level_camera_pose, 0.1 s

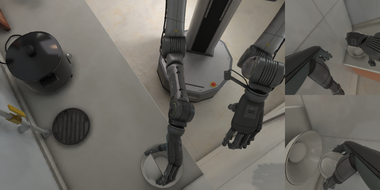R 56 964 38, -71 56 -43, 48 -7 -87, 106, tips 12 -4 149, 27 124 148, 4 117 152, -17 109 148, -34 124 122. L 311 823 173, 0 100 0, 22 0 98, 114, tips 18 13 147, 25 -124 148, 5 -124 149, -15 -125 145, -33 -123 122. Camera 1918, 0 94 33, 100 0 0
R514741259429556457548493413106t500500500i500500500m500500500r500500500l500500500 L578706293500600500522500598114t500500500i500500500m500500500r500500500l500500500

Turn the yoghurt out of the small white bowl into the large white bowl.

R516740260426540446556494418091t498530502i498489502m501488500r501488500l500501499
